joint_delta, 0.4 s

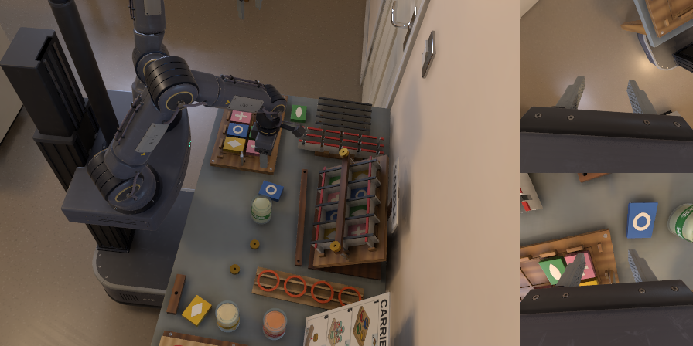R joints -42 43 -14 97 -11 53 47, 428 1 89, 0 -2 -100, -17 -99 2, 65. L joints 23 1 -11 95 -17 74 -71, 321 473 223, 0 0 -100, -64 -77 1, 65. Torso joints 467. Base. Camera 482 -830 1245, -5 55 -83, 99 11 1

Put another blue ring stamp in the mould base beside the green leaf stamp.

R582467477538492456438500 L500500500500500500499500 B500500500
